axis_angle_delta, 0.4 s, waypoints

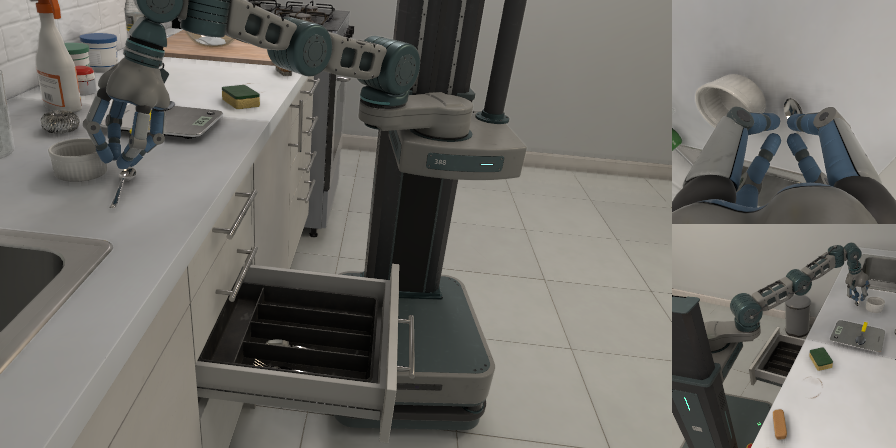R 493 -639 485, 19 -28 -94, 81 59 -2, 21, tips 0 -21 157, 19 0 157, 0 19 157, -19 0 157. Camera 1378 -316 855, -88 5 -48, 2 100 6

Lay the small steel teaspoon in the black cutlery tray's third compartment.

position: -0.1 -0.5 -2.2; rotation: 0.23 -0.39 -0.89 1.1; gripper: 2.4; thumb: 0.0 -0.1 0.0; index: 0.2 0.0 0.1; middle: 0.0 0.2 0.1; ring: -0.2 0.0 0.1
